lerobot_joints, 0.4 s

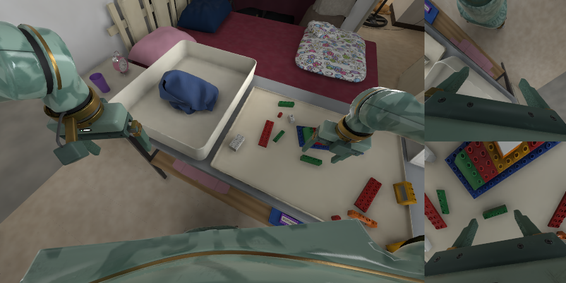R joints 22 78 -26 129 105 -105 -72, 358 -371 65, -1 -1 -100, -53 -85 1, 80. L joints 96 53 -76 138 137 -122 127, 357 193 195, 0 0 -100, 0 100 0, 110. Torso joints 254. Base. Camera 169 -6 512, 51 -4 -86, -8 -100 0
{"right_j1.pos": 22.3, "right_j2.pos": 78.3, "right_j3.pos": -25.8, "right_j4.pos": 128.7, "right_j5.pos": 104.7, "right_j6.pos": -104.5, "right_j7.pos": -72.3, "right_grip.pos": 73, "left_j1.pos": 95.5, "left_j2.pos": 52.8, "left_j3.pos": -76.3, "left_j4.pos": 137.6, "left_j5.pos": 136.7, "left_j6.pos": -122.4, "left_j7.pos": 127.0, "left_grip.pos": 100, "t1.pos": 253.9, "forward.pos": 0.0, "left.pos": 0.0, "turn_left.pos": 0.0}

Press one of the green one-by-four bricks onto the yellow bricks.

{"right_j1.pos": 20.3, "right_j2.pos": 77.0, "right_j3.pos": -26.3, "right_j4.pos": 127.8, "right_j5.pos": 101.6, "right_j6.pos": -102.9, "right_j7.pos": -79.8, "right_grip.pos": 73, "left_j1.pos": 95.5, "left_j2.pos": 52.8, "left_j3.pos": -76.3, "left_j4.pos": 137.6, "left_j5.pos": 136.6, "left_j6.pos": -122.4, "left_j7.pos": 127.0, "left_grip.pos": 100, "t1.pos": 253.9, "forward.pos": 0.0, "left.pos": 0.0, "turn_left.pos": 0.0}
